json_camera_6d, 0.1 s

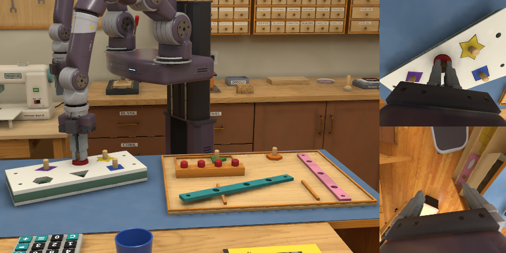R -462 -120 1663, 0 96 27, 60 22 -77, 94. L -320 83 1307, 0 96 28, 98 5 -19, 13. Base. Camera 501, 0 -96 -27
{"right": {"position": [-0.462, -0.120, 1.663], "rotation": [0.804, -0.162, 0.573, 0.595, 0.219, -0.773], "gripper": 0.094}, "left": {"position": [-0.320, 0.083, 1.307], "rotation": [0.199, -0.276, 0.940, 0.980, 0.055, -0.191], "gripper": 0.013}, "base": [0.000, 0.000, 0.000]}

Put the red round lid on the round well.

{"right": {"position": [-0.462, -0.120, 1.663], "rotation": [0.804, -0.161, 0.573, 0.595, 0.219, -0.773], "gripper": 0.094}, "left": {"position": [-0.320, 0.090, 1.309], "rotation": [0.196, -0.273, 0.942, 0.981, 0.053, -0.189], "gripper": 0.000}, "base": [0.000, 0.000, 0.000]}
